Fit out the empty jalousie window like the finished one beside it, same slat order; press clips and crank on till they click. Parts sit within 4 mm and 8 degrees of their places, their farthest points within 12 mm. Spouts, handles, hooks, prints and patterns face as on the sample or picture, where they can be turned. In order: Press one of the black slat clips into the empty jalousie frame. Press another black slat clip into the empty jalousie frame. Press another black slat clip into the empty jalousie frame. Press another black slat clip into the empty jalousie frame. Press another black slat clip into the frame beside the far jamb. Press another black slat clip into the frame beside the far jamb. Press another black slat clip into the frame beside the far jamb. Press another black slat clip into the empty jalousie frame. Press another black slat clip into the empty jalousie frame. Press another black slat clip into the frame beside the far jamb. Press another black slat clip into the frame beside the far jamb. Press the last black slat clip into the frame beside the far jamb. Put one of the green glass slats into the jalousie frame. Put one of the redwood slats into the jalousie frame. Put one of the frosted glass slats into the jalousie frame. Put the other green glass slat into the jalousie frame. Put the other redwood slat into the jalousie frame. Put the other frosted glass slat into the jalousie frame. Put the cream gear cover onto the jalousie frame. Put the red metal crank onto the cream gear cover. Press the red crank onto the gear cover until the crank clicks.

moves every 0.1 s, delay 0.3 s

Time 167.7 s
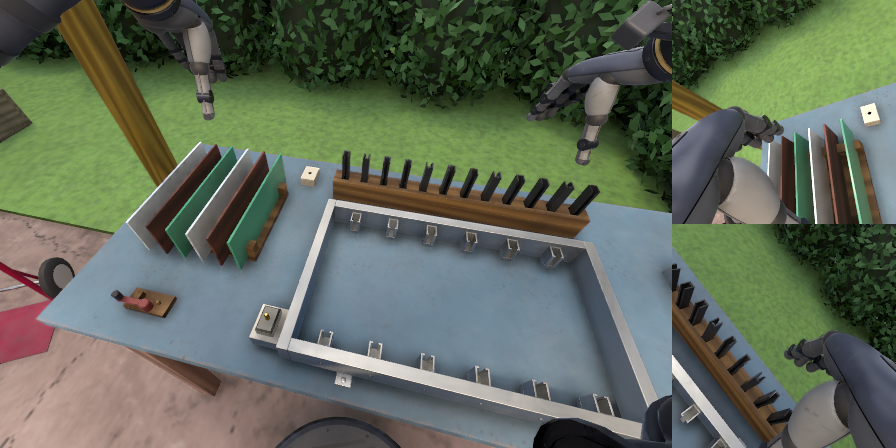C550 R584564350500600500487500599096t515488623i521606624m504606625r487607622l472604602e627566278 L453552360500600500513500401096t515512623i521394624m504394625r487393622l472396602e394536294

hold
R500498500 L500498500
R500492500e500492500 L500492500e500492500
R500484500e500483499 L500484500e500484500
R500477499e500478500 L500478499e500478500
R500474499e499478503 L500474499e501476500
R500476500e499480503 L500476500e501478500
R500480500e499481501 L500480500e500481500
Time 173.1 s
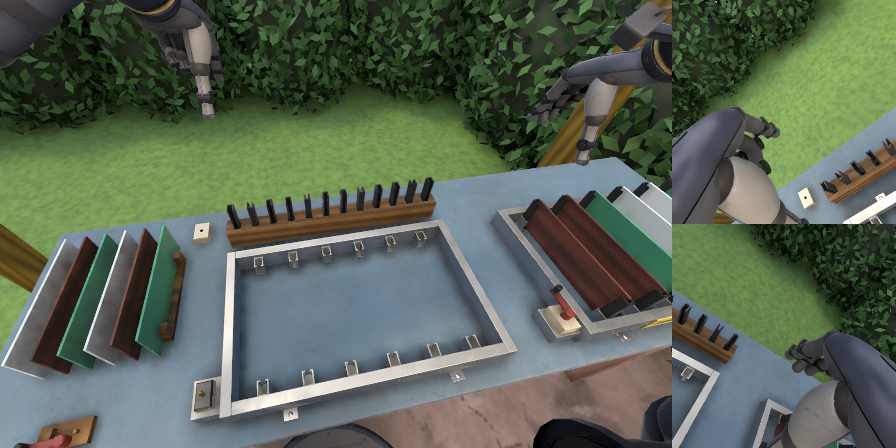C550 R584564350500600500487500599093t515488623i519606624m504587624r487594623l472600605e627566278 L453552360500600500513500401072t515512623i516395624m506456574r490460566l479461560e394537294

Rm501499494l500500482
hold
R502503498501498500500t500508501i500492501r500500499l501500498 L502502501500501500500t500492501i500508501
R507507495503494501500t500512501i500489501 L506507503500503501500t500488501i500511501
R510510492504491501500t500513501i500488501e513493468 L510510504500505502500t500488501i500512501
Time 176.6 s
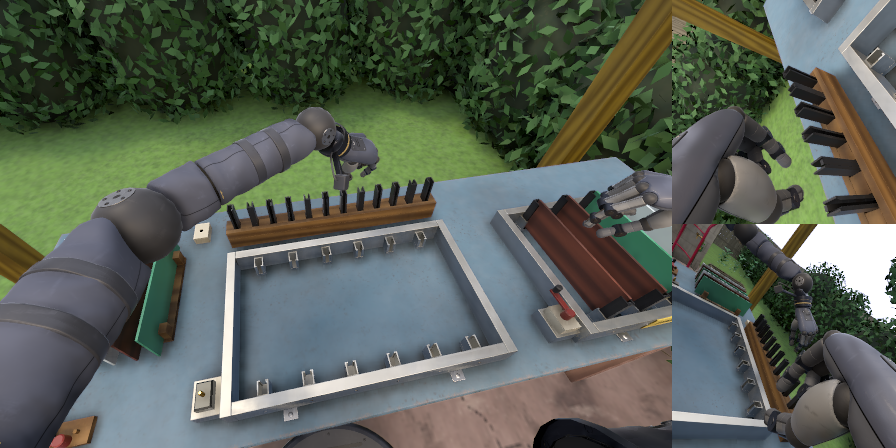C550 R611597331451587512416450521010t515529625i515564626m506544574r490540566l479539560e626589255 L512620390492592538404504471010t515471624i515436625m506456574r490460566l479461560e439571309

L500517499
L499514500
L500512500
L500507500
hold
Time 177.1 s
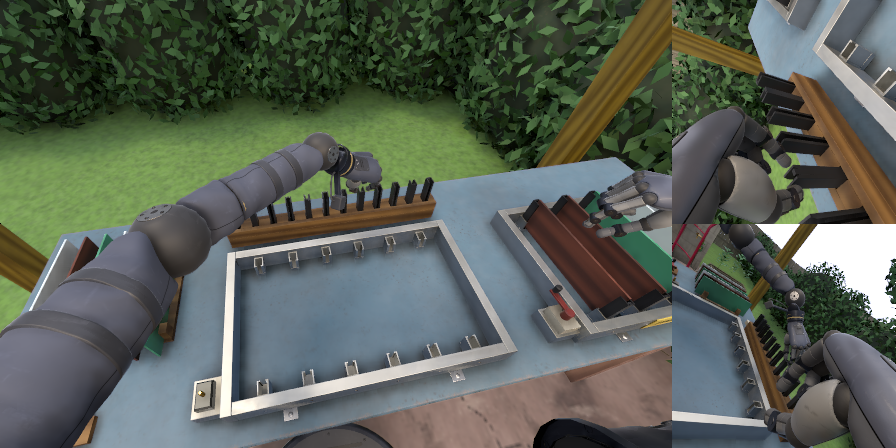C550 R611597331451587512416450521010t515529625i515564626m506544574r490540566l479539560e626589255 L515632392497590543402505483010t515471624i515436625m506456574r490460566l479461560e446576308

hold
Lt500496500i500502500
Lt500494500i500504500
hold
Lt500495500i500504500
Lt500499500i500501500
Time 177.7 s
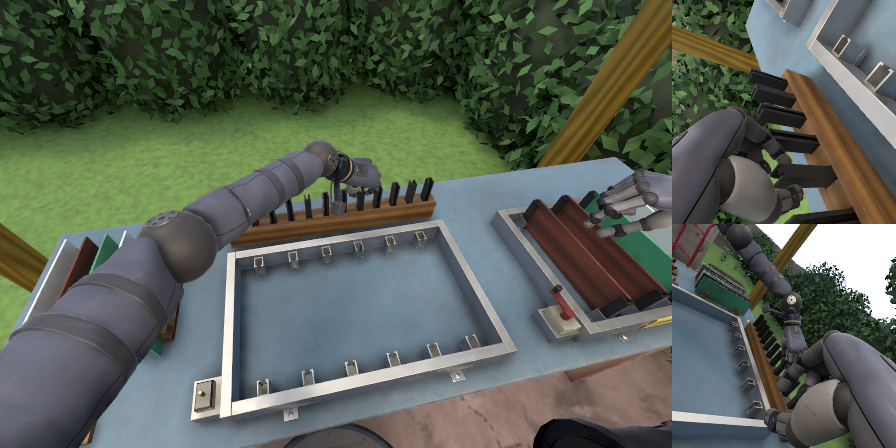C550 R611597331451587512416450521010t515529625i515564626m506544574r490540566l479539560e626589255 L515635392497590543402505483008t515469624i516436625m506456574r490460566l479461560e447578307

Lt501495498i501506498m500500499r500500499l500500499
Lt501490497i501510497m500500497r500500497l501500497
Lt502489496i502511496
L500499499t501488497m500500497r500500497
L500491499m500500497r500500497l501500498
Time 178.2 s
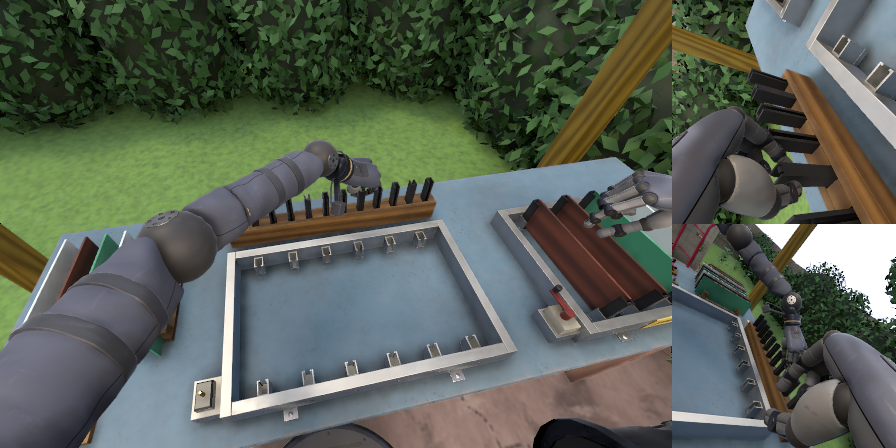C550 R611597331451587512416450521010t515529625i515564626m506544574r490540566l479539560e626589255 L515635392497590543402505483003t515466624i516439625m506456574r490460565l478461559e447578307

L500482500t501488496m500500497l500500498
L500474499m500500497r500500497l500500498
L500470496t501489496m500500497r500500497l500500498
L502474483e476485504
L504482465i501511497m500500497r499499498l500499498
